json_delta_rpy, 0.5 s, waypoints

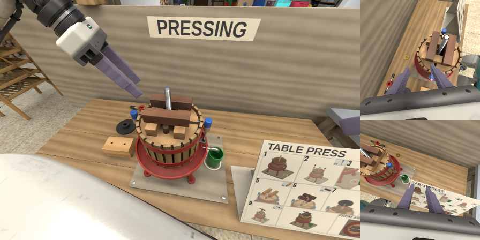R 350 -176 400, 45 21 -87, 42 -91 0, 38. L 388 278 337, 32 -39 -87, -78 -63 0, 68. Base. Camera 143 31 529, 63 27 -73, 39 -92 0

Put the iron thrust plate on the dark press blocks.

{"right": {"position": {"x": 0.0, "y": 0.1, "z": 0.0}}, "left": {"position": {"x": 4.7, "y": 103.0, "z": -105.1}, "rotation": {"roll": 0.1, "pitch": -0.3, "yaw": 34.3}}}
